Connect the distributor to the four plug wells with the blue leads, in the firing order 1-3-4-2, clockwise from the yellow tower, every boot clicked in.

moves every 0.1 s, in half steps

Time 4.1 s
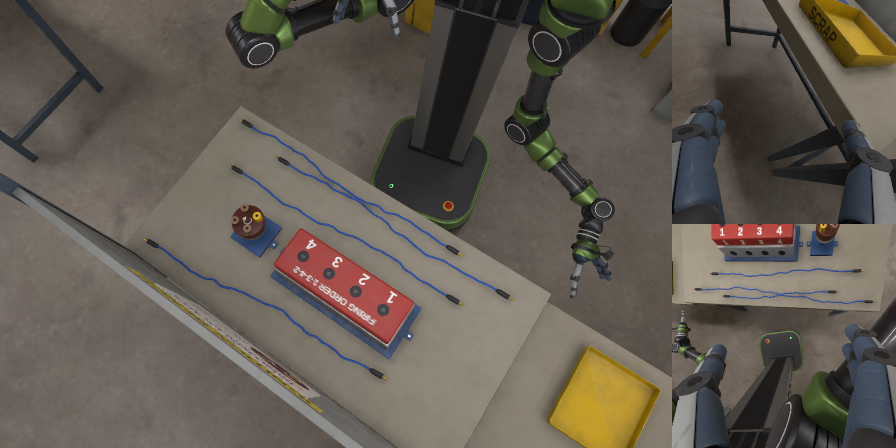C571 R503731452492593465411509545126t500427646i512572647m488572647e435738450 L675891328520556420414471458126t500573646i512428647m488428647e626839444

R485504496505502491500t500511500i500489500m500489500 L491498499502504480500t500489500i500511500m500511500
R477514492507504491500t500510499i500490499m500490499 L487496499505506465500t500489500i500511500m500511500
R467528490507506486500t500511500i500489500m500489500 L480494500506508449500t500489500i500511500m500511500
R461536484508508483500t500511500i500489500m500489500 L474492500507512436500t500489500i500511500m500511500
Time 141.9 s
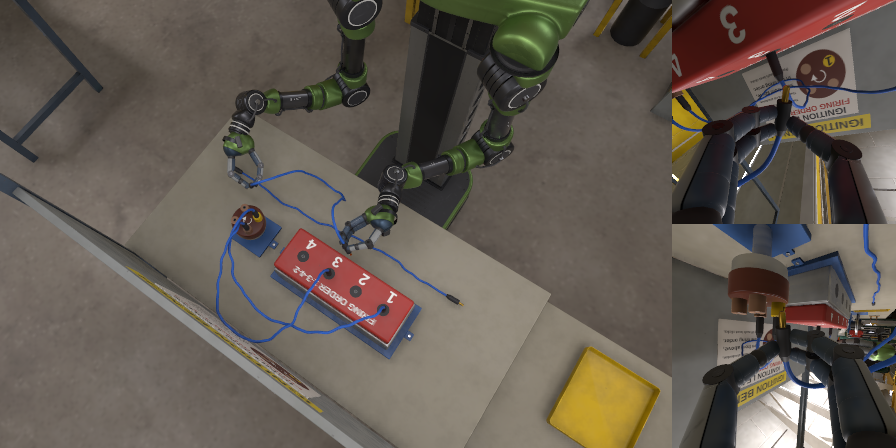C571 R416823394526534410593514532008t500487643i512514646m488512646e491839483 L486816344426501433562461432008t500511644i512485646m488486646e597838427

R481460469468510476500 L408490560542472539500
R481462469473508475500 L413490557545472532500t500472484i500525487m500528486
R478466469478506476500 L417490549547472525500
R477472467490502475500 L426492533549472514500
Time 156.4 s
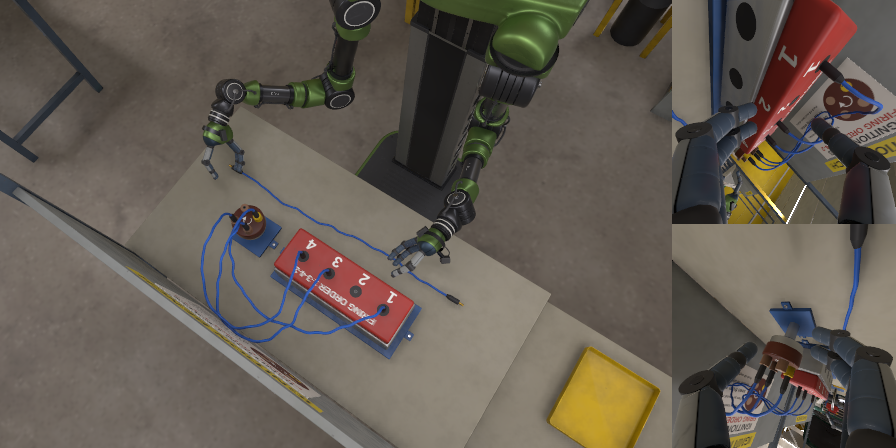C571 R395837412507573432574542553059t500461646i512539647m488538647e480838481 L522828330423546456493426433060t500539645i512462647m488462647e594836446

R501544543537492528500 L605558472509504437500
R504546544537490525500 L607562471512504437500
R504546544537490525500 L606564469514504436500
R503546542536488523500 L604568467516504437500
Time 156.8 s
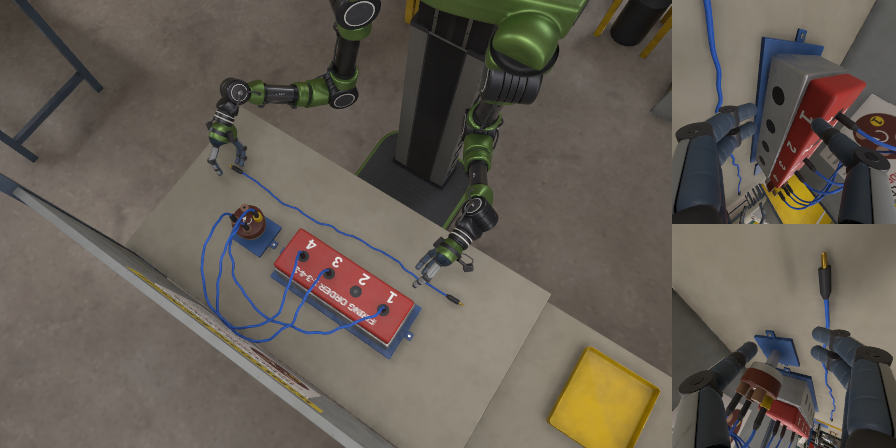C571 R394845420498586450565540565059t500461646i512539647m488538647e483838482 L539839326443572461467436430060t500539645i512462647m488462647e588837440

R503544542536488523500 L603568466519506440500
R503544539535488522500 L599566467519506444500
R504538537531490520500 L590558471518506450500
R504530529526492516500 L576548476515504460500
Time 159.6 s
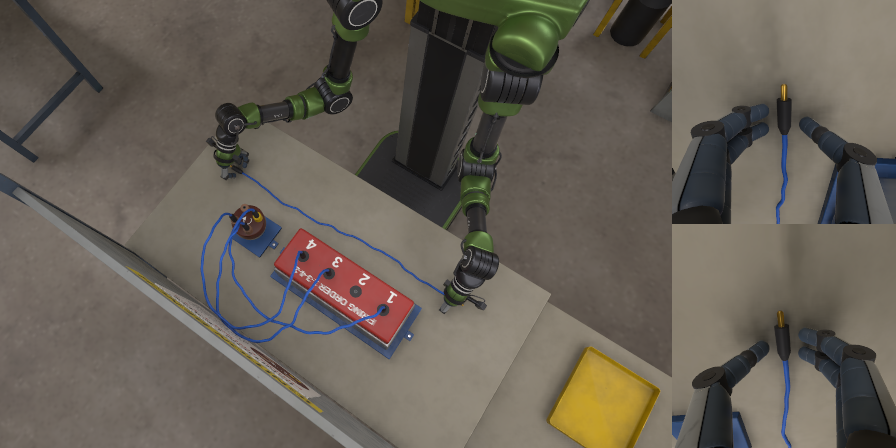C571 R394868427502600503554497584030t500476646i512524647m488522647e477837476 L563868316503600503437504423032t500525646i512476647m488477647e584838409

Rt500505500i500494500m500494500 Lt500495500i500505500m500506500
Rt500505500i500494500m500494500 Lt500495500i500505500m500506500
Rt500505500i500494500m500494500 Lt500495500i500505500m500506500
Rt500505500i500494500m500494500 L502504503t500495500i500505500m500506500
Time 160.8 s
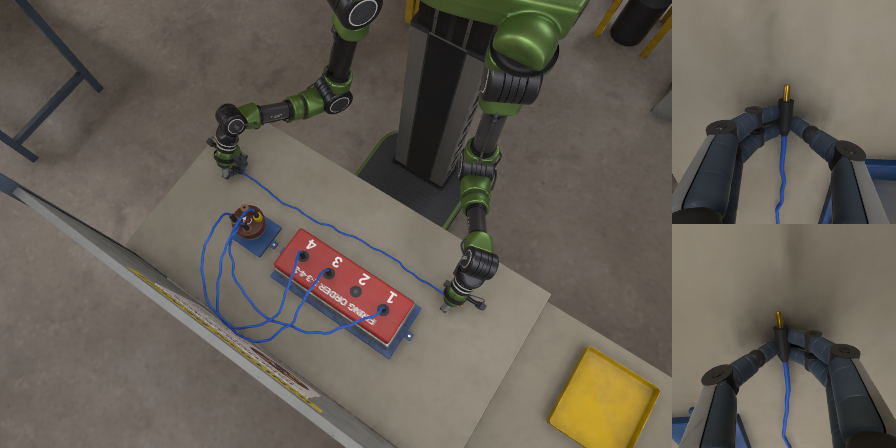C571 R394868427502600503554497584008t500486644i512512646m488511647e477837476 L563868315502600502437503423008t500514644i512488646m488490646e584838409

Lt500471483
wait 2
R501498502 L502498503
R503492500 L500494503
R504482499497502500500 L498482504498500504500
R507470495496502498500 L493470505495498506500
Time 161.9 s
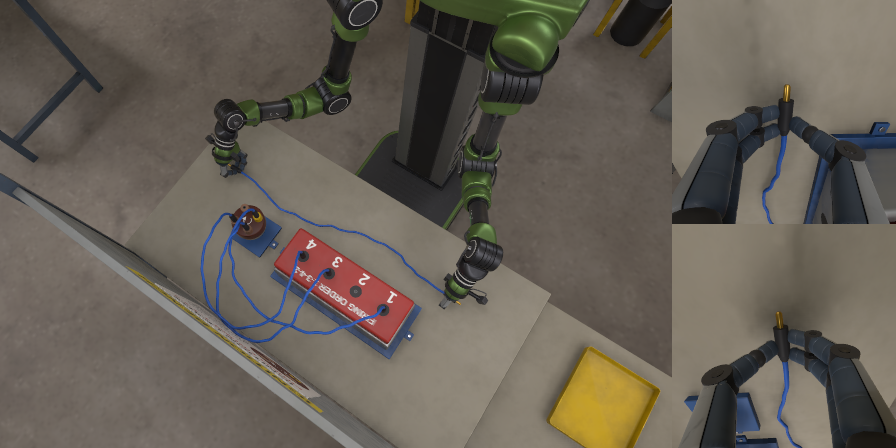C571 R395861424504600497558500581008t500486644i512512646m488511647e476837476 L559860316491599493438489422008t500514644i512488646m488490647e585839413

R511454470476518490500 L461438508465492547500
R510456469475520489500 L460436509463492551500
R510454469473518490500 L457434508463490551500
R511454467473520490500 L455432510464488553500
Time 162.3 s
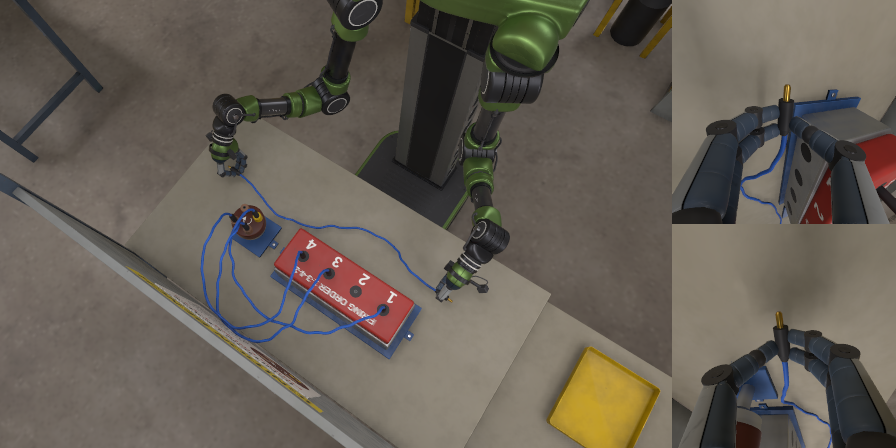C571 R397853419508598483567507574008t500486644i512512646m488511647e475836475 L552849317466590473449458425008t500514644i512488646m488490647e586839425

R513454466472520488500 L454430511465488554500
R512454465472520488500 L452430512467486558500
R512452465472520485500t500529484m500473485 L451432510468486559500
R512450465471518486500 L448432510470486561500
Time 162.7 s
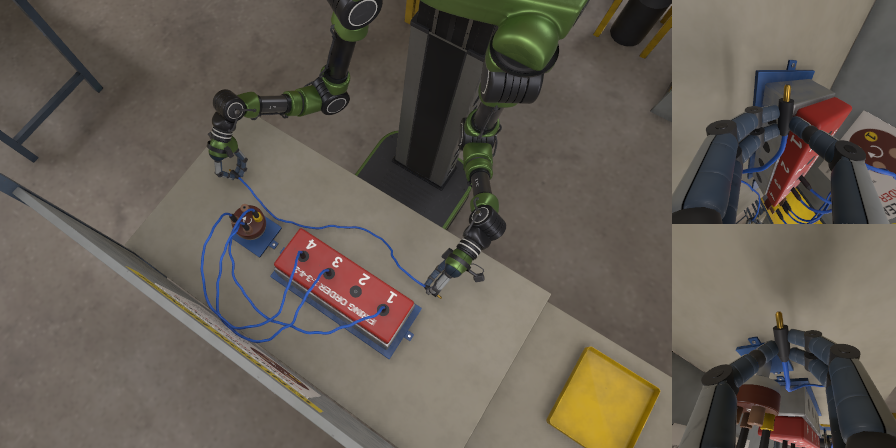C571 R399846413512594467575514564008t500486644i512511646m488511647e475836475 L543837318444569454472432432008t500514644i512488646m488490647e587838437

R513450464470520485500 L447434508474484560500
R515450462468520483500 L444438508480480561500
R515450462467520482500 L440444506490478561500t500472484i500525487m500527485
R515448460467518482500 L436450504497476561500
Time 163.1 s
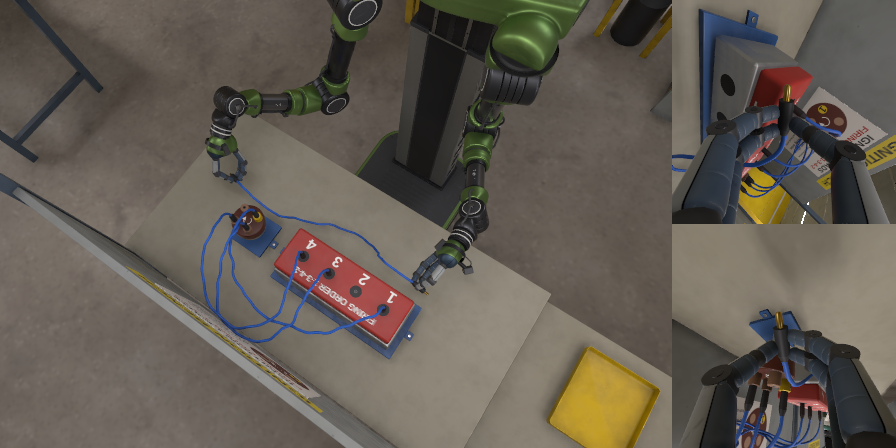C571 R401837406515585450583517553008t500486644i512511646m488511647e475836475 L534826318431540440504420441008t500514644i512488646m488490647e591836444

R517448458467518482500 L432458501503476559500
R516448457466518480500 L428462499507474559500
R518450456468518479500 L426466496515474556500
R519452457467516477500 L422472494523472553500
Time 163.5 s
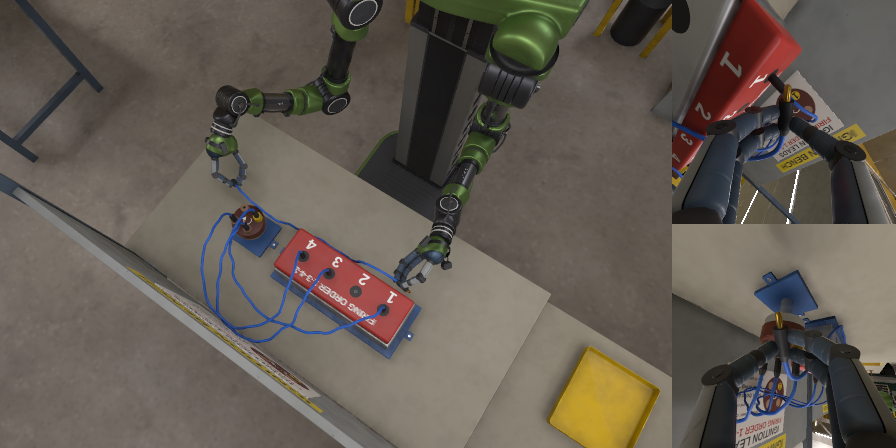C571 R403829398518572433590515541008t500486644i512511646m488511647e475837475 L522819318430519431538429441008t500514644i512488646m488490647e597837440

R519454457467516477500 L422480494532472548500t500471483m500526486
R519458457467514477500 L420486495540472545500
R519460457469512478500 L422488497546472541500
R521464458471512476500 L422490497550474536500
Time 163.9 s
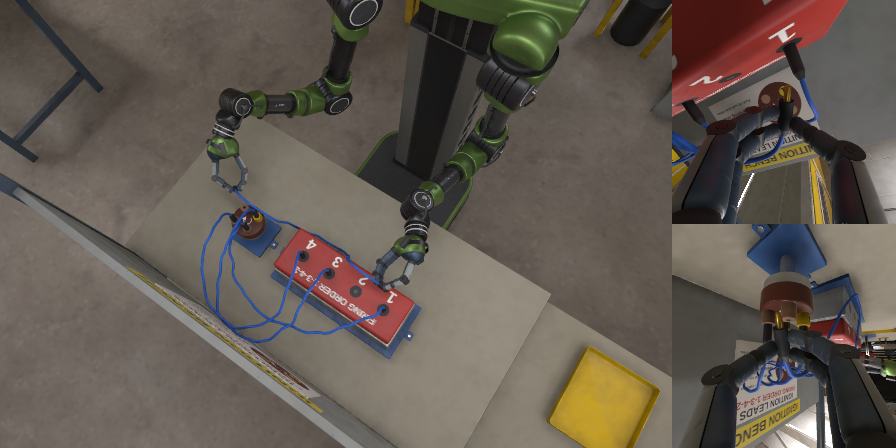C571 R406822391520556420595510531008t500486644i512511646m488511647e477837475 L509816317437515424564455438008t500514644i512488646m488490647e592839428

R520468459471510476500 L424490497552476532500
R521472461472510478500 L428490499551478527500
R517476466477506482500 L441490503546482524500
R516480474481506484500 L452492505539486517500
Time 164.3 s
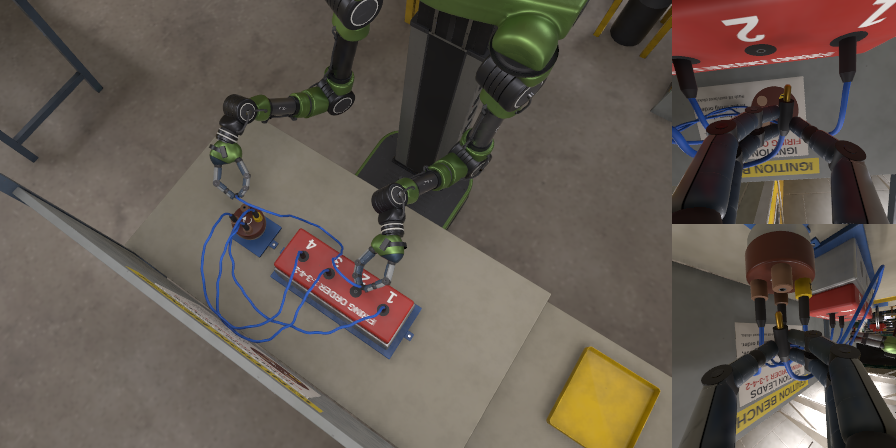C571 R409817383521541411597502524008t500486644i512511646m488511647e479837475 L497815316444527422578485439008t500514644i512488646m488490647e578839416

R512486482487504489500 L468494503527490510500
R509492489493502493500 L481494504517494507500
hold
hold
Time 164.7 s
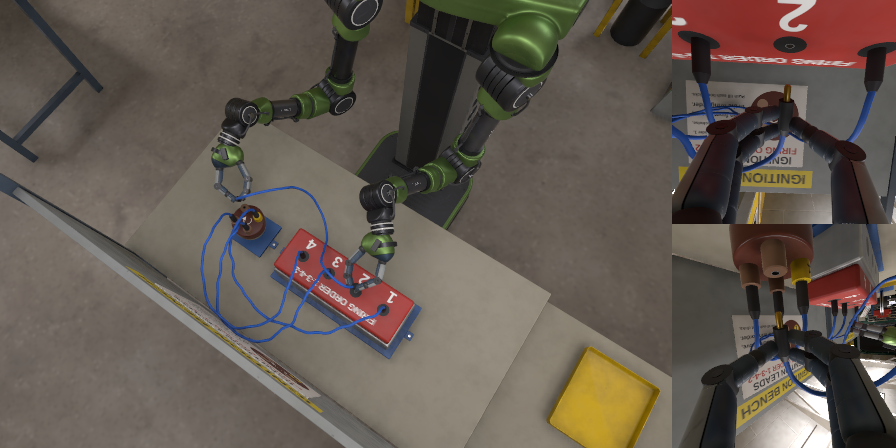C571 R410815381522535409597498523008t500486644i512511646m488511647e480837475 L492814317445534423581497441008t500514644i512488646m488490647e571838412

hold
L503498500502500499500
hold
hold
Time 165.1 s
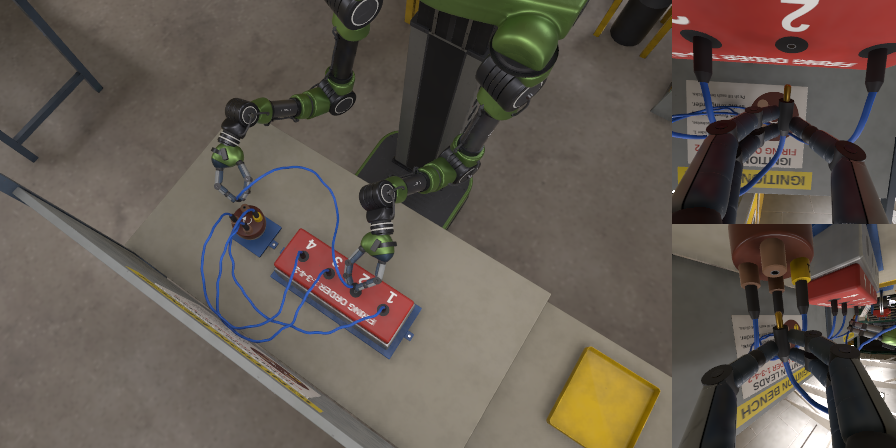C571 R410815381522535409597498523008t500486644i512511646m488511647e480837475 L492814317446535424581497441008t500514644i512488646m488490647e571838412

hold
hold
hold
hold
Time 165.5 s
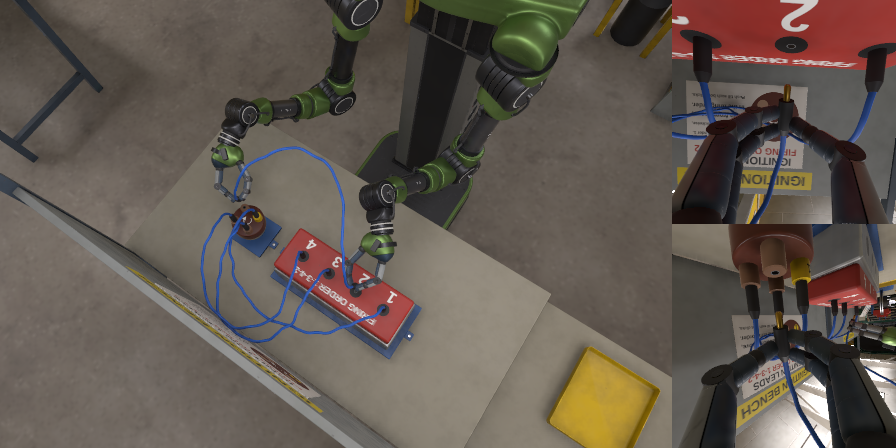C571 R410815381522535409597498523008t500486644i512511646m488511647e480837475 L492814317446535424581497441008t500514644i512488646m488490647e571837411

hold
Rt500528485i500474486
hold
hold
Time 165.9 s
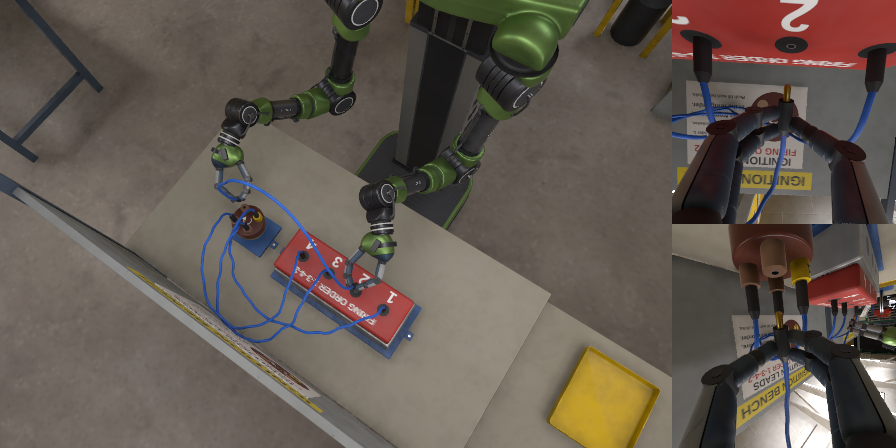C571 R410815381522535409597498523008t500486644i512511646m488511647e480837475 L492814317446535424581497441008t500514644i512488646m488490647e571838411

hold
hold
hold
hold
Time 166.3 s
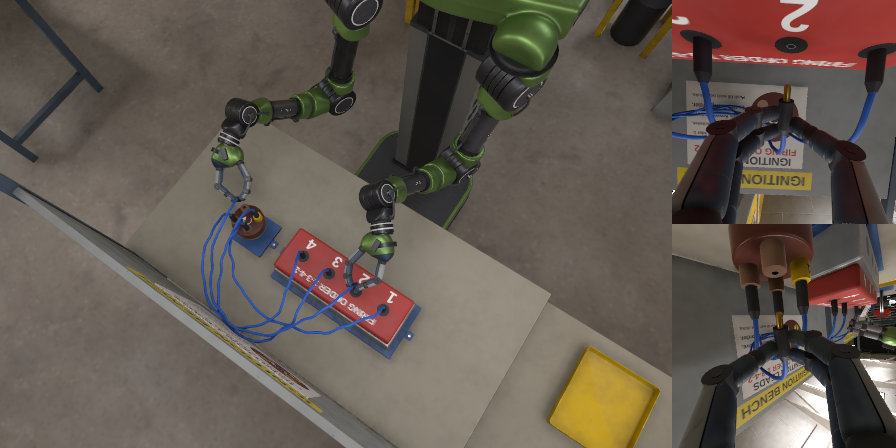C571 R410815381522535409597498523008t500486644i512511646m488511647e480837475 L492814317446535424581497441008t500514644i512488646m488490647e571837411

Rm500472484 L501498502498500501500
hold
hold
hold
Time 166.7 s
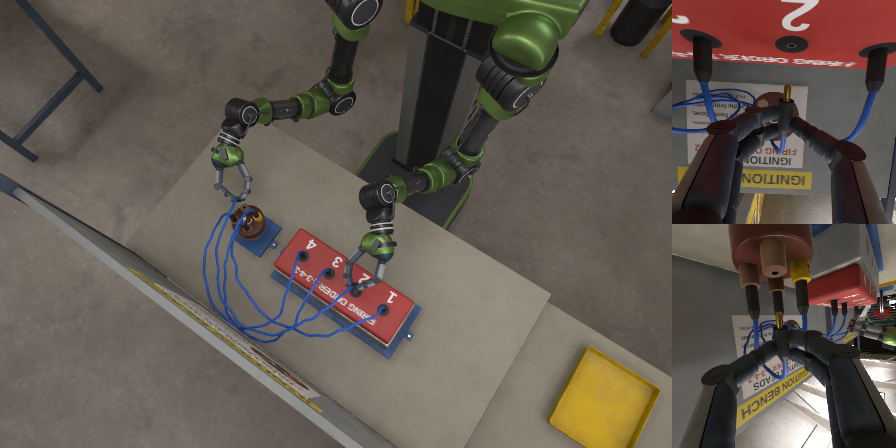C571 R410815381522535409597498523008t500486644i512511646m488511647e480837475 L492814317446535424581497441008t500514644i512488646m488490647e571838412

hold
hold
hold
hold
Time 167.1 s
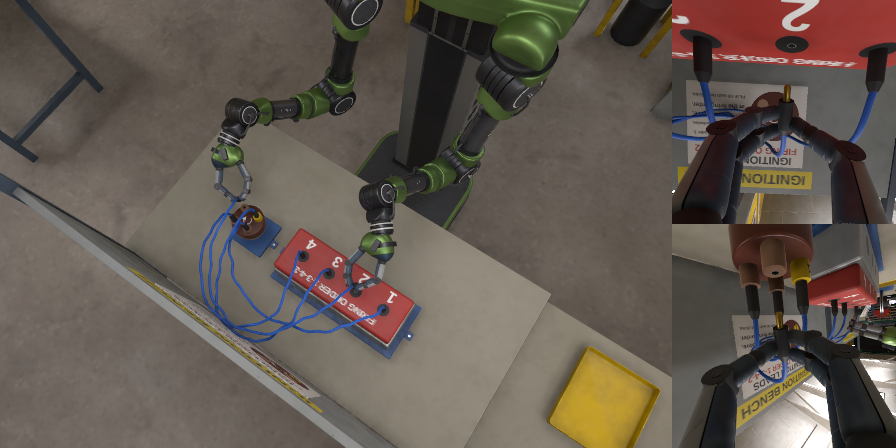C571 R410815381522535409597498523008t500486644i512511646m488511647e480837475 L492814317446534424581497441008t500514644i512488646m488490647e571838412

hold
hold
hold
hold
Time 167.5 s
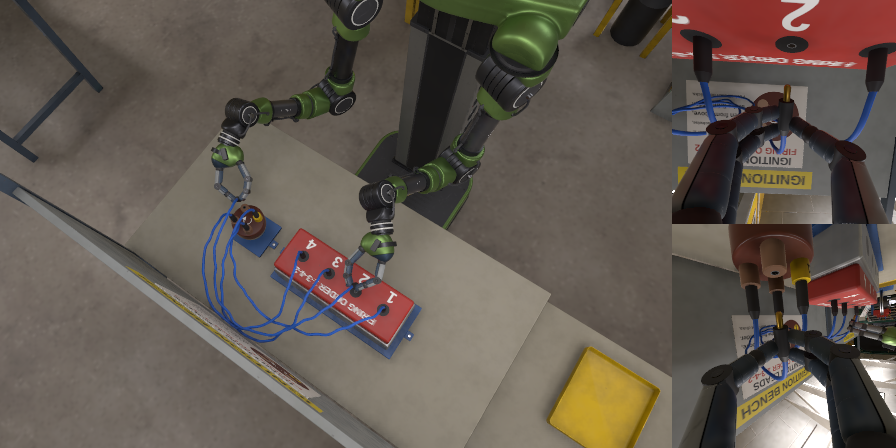C571 R410815381522535409597498523008t500486644i512511646m488511647e480837475 L492814317446535424581497441008t500514644i512488646m488490647e571838412

hold
hold
hold
hold
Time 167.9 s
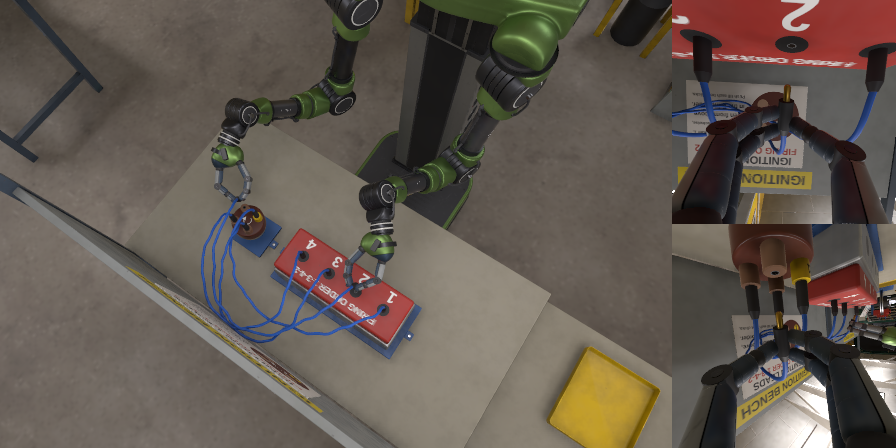C571 R410815381522535409597498523008t500486644i512511646m488511647e480837475 L492814317446535424581497441008t500514644i512488646m488490647e571838412

hold
hold
hold
hold
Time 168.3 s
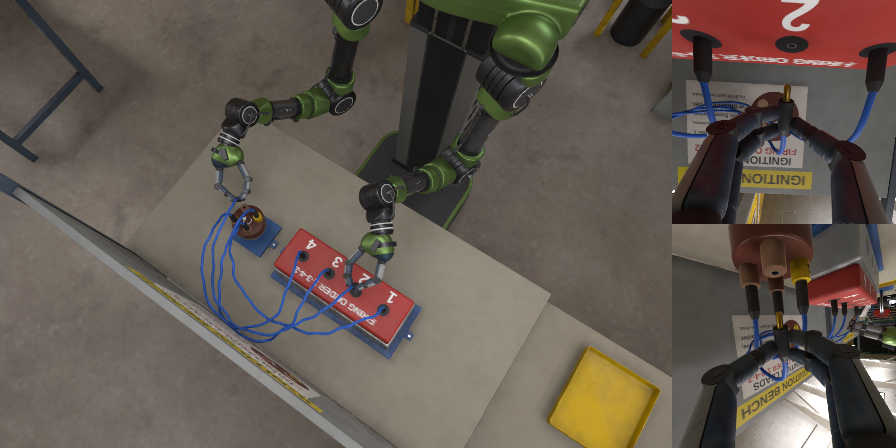C571 R410815381522535409597498523008t500486644i512511646m488511647e480837475 L492814317446534424581497441008t500514644i512488646m488490647e571838412

hold
hold
hold
hold
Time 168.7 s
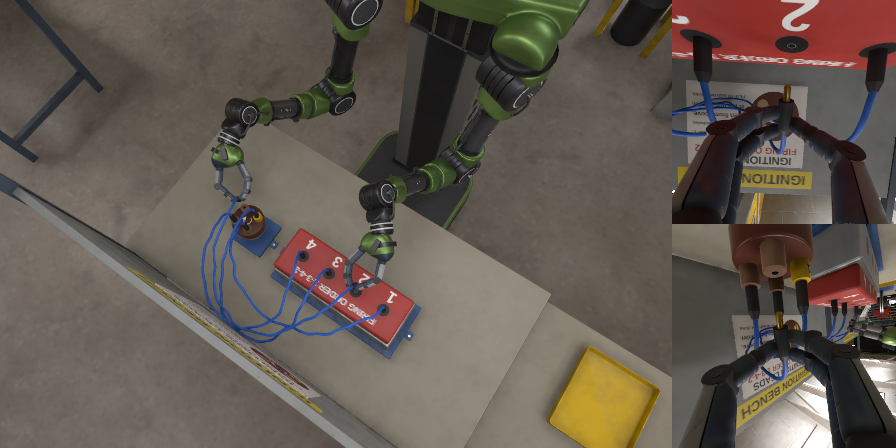C571 R410815381522535409597498523008t500486644i512511646m488511647e480837475 L492814317446535424581497441008t500514644i512488646m488489647e571838412

hold
hold
hold
Rt500527486i500473485m500472483
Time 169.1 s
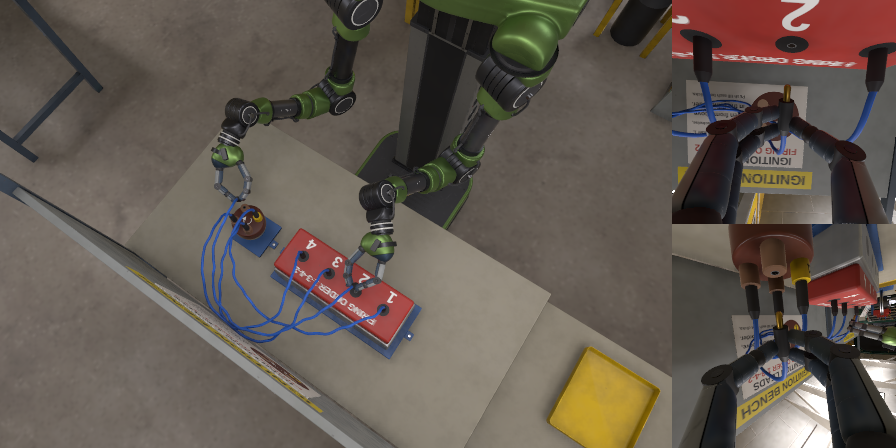C571 R410815381522535409597498523008t500486644i512511646m488511647e480837475 L492814317446534424581497441008t500514644i512488646m488489647e571838412

hold
hold
hold
hold
hold
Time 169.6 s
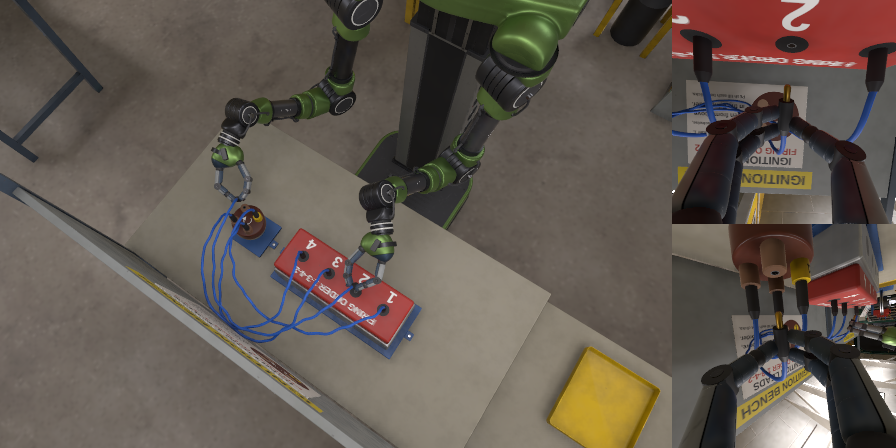C571 R410815381522535409597498523008t500485644i512511646m488511646e480837475 L492814317446535424581497441008t500514644i512488646m488489647e571838412

hold
hold
hold
hold
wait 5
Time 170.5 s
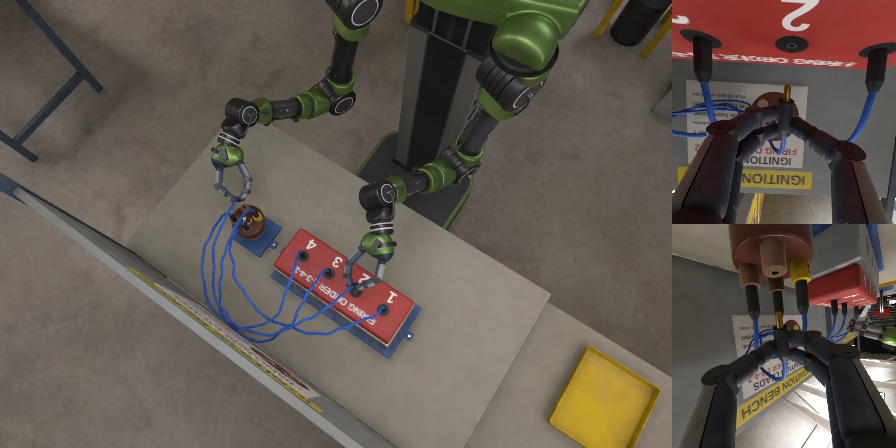C571 R410815381522535409597498523008t500485644i512511646m488511646e480837475 L492814317446534424581497441008t500514644i512488646m488489647e571838412

hold
hold
hold
hold
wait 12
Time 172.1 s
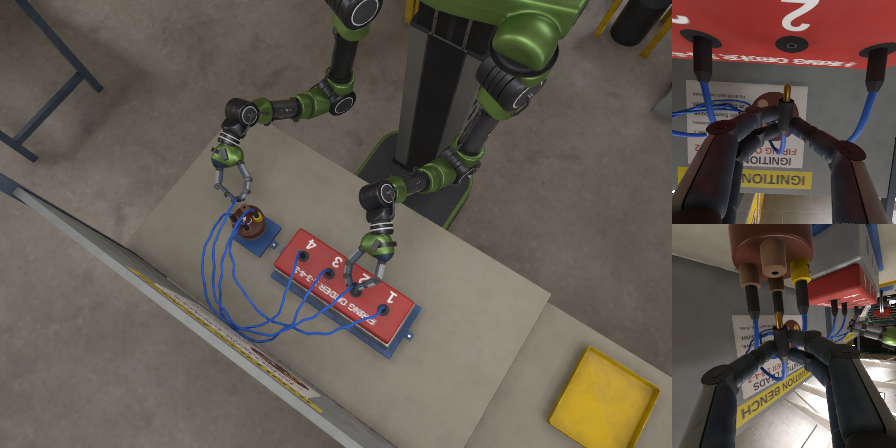C571 R410815381522535409597498523008t500485644i512511646m488511646e480837475 L492814317446535424581497441008t500514644i512488646m488489647e571838412

hold
hold
R502506503489500498500 L503506500492500506500
R502514503480500497500 L506516501483500514500
R503524505469500495500 L507526503473498521500
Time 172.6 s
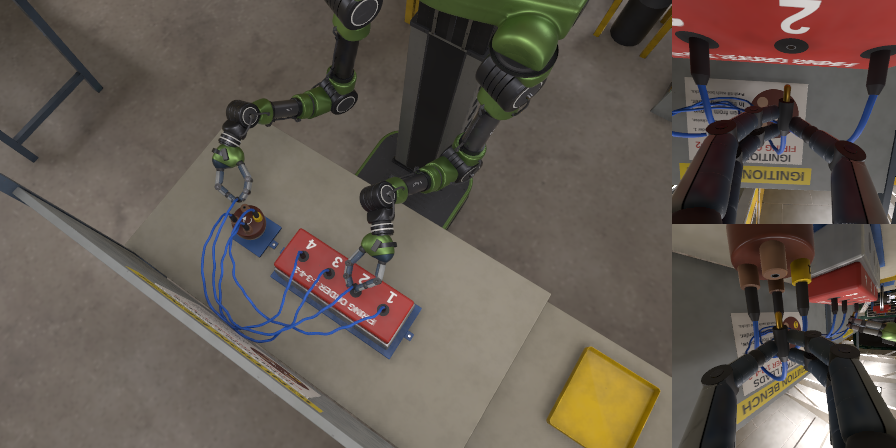C571 R410816381522529407597498523008t500485644i512511646m488510646e481838476 L492816316445528422581497441008t500514644i512488646m488489647e573838413

R503528505463500492500 L508530504469500525500
R502530506463500492500 L505530504469500525500
R500528507465502493500 L505530504470500524500
R499524506471502494500 L504526502477500519500
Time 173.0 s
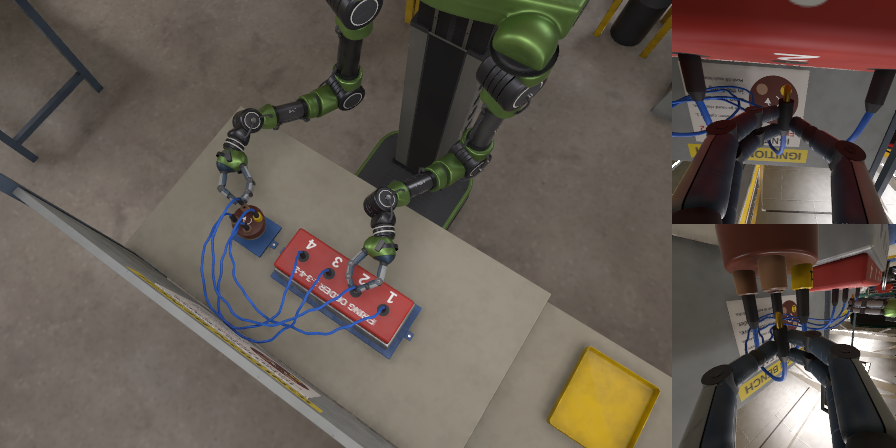C571 R411820381523509403597499523008t500485644i512511646m488510646e487839480 L493820317443507418582498442008t500513644i512488646m488489647e580839418

R501518504479502495500 L504520502480500514500
R502514503488500496500 L502514503
R502510503 L502510503
R501510502497500500500 L501510502
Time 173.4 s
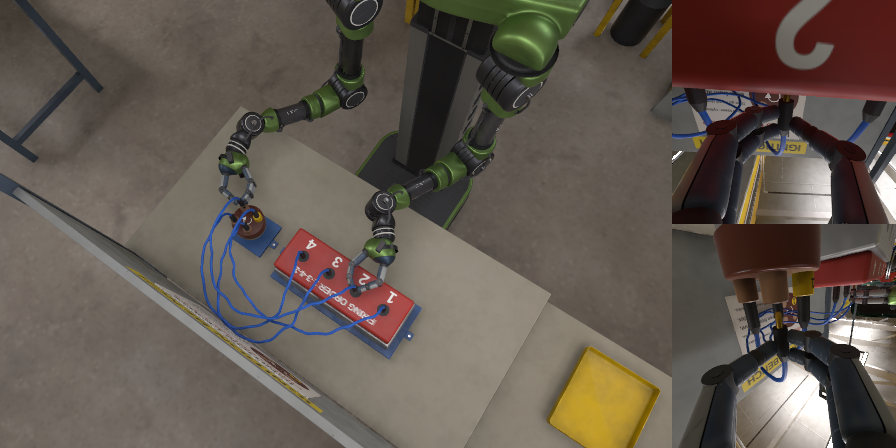C571 R411823382523501403597499523008t500485644i512511646m488510646e489839482 L493823317442499418582498443008t500513644i512488646m488489647e582839419

R501512502 L503512500
R503512500 L503514500
R503514500 L503514500
R503514500 L503516500
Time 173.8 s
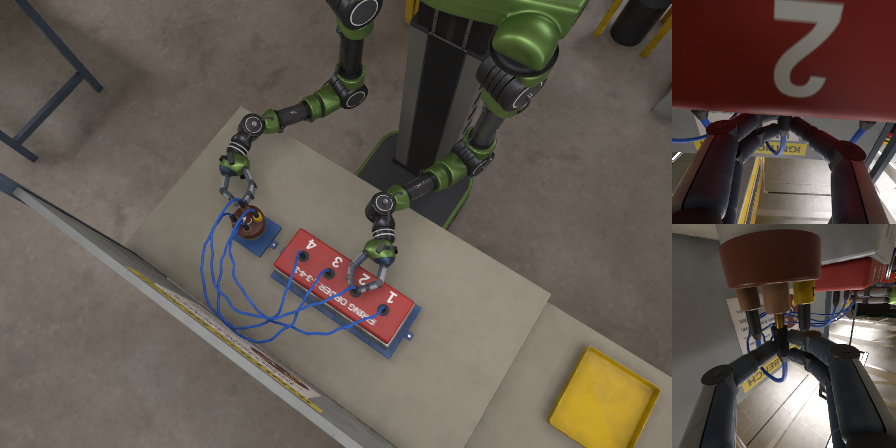C571 R410825382523501403597499523008t500485644i512511646m488510646e489839482 L493825317442499418582498443008t500513644i512488646m488489647e582839419

R503516500 L501514502
L501512502
L501508502
hold
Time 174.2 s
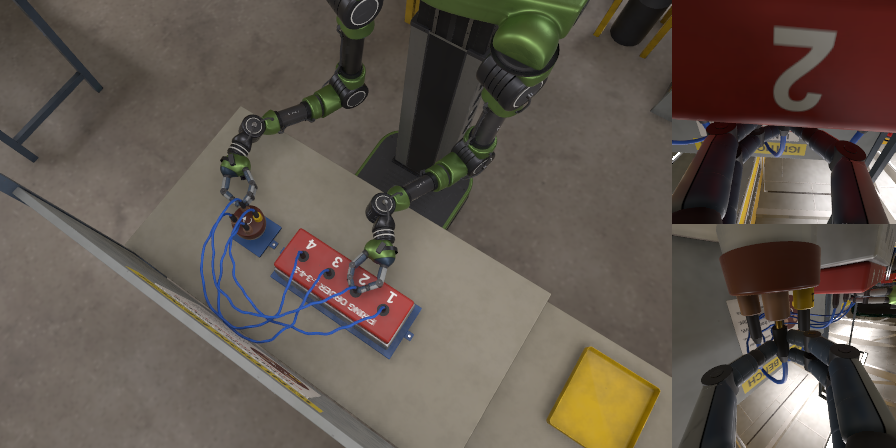C571 R411827382523500403597499523008t500485644i512511646m488510646e490839482 L493826317443498418582498443008t500514644i512488646m488489647e582839419

hold
hold
R501504502
hold
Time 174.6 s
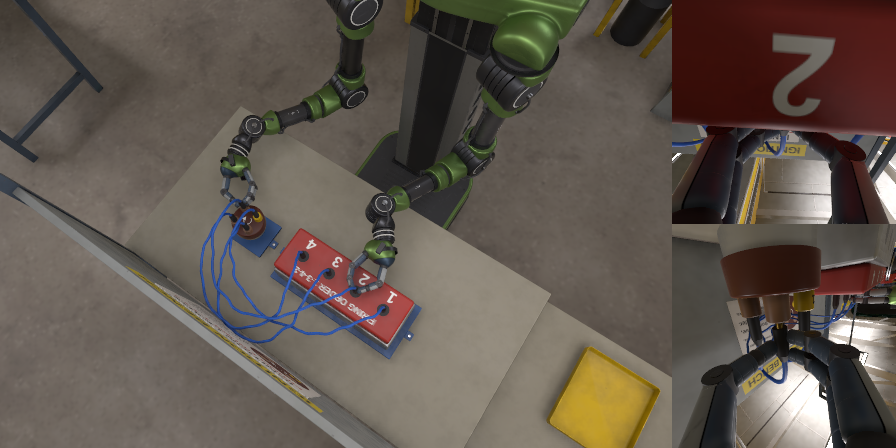C571 R411827382523501403597499523008t500485644i512511646m488510646e490839482 L493827317443498418582498443008t500513644i512488646m488489647e582839419

hold
hold
R501506502 L501508502
R501514502 L501514502
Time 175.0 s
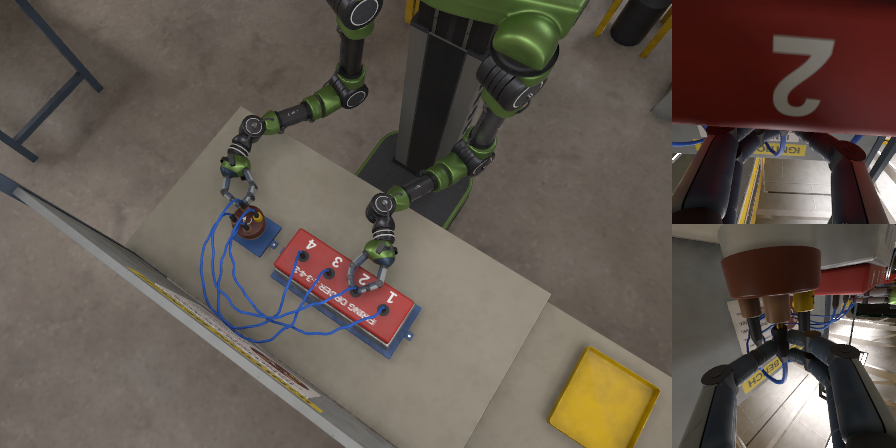C571 R411827382523501403597499523008t500485644i512511646m488510646e490839482 L493827317443498418582498443008t500514644i512488646m488489647e582839419

R501520502 L501520502
R501522502 L501524502
R502526499 L502528499
R502530499 L502530499
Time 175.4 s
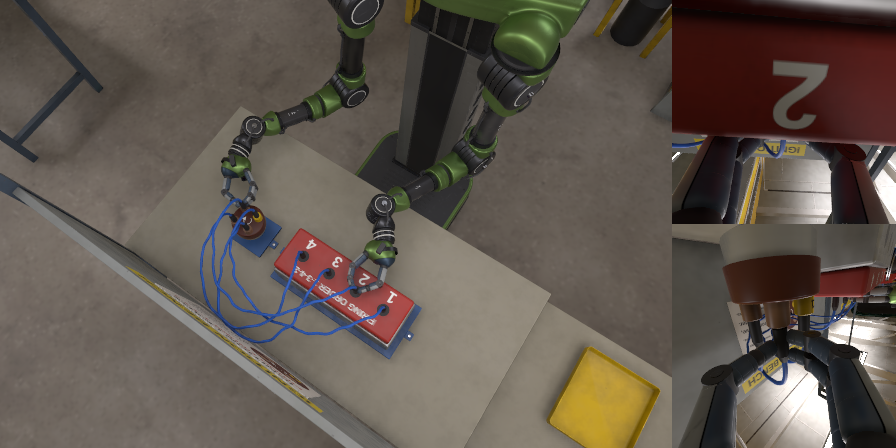C571 R411829382523500403597500523008t500485644i512510646m488510646e490839482 L493829317443497418582498443008t500514644i512488646m488489647e582839419

L499528498
L500520500
R500510500t500531482i500476487m500475487 L500510500
R500502500 L500502500
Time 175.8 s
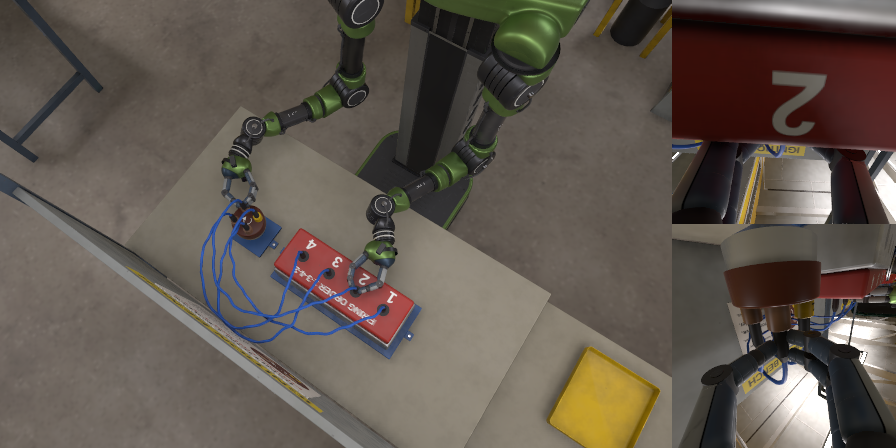C571 R411829382523499403597500523008t500485644i512511646m488511646e490839482 L493829317443497418582498443008t500514644i512488646m488489647e582839419

R500500500 L500500500
hold
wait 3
R501498502500500500500 L501498502500500500500
hold
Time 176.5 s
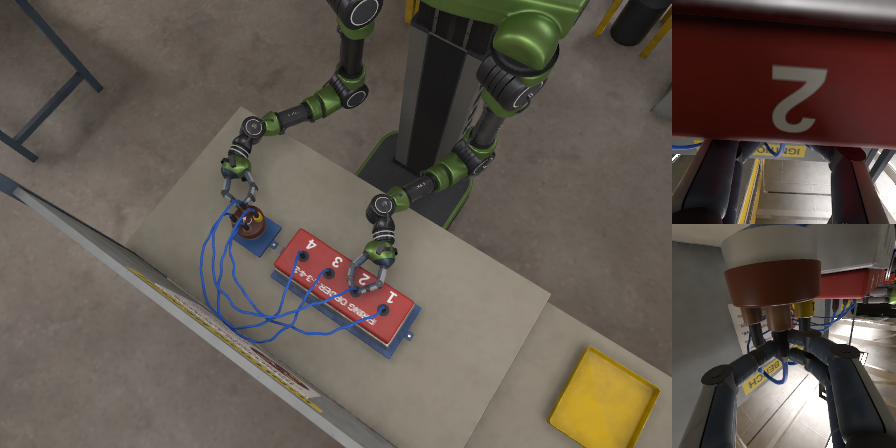C571 R410829382523500403597499523008t500485644i512511646m488511646e490839482 L493829317443498418582498443008t500514644i512488646m488489647e583839419

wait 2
Rt500526486i500478490m500478489 Lt500475486i500522489m500522488
R501500502t500512495i500491496m500490496 L501500502t500489495i500509496m500510496
Rt500499500i500501500m500501500 Lt500501500i500499500m500499500
Rt500498500i500502500m500502500 L500502500t500502500i500498500m500498500
R503500500t500497500i500502500m500503500 Lt500502500i500497500m500497500
